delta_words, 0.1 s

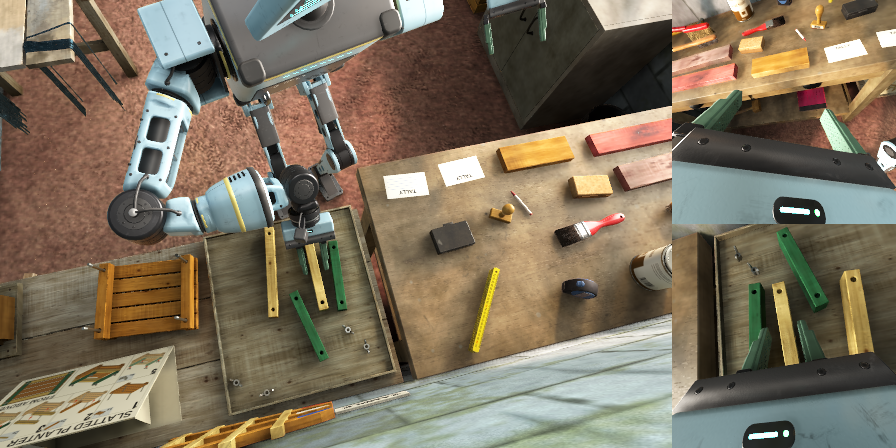R -20 902 210, 16 73 -67, -97 0 -24, 38. L 484 781 765, 26 58 -78, -92 39 -2, 110. Base. Camera 964, 3 94 33, 100 -3 0

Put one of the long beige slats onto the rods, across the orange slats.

R near 2 tipaway 0 L right 0 B500500500
